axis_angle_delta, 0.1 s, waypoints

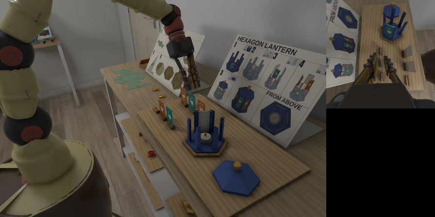R 599 -90 137, -5 -53 -85, -100 10 0, 20. Camera 131 -685 496, 42 75 -52, 85 -53 -8

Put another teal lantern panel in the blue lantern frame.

position: -0.1 0.0 -0.5; rotation: 0.79 -0.37 -0.50 0.4
